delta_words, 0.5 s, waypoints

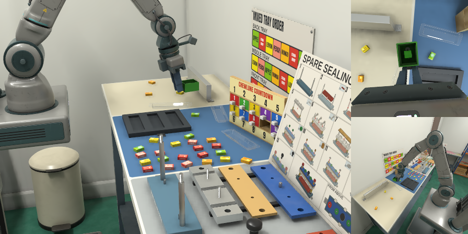R -3 477 1536, 20 98 8, 38 0 -93, 13. Base. Camera 558, -1 36 93, 100 3 0

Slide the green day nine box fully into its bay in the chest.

R right 46 near 201 ccw 4 close 6 B500500500
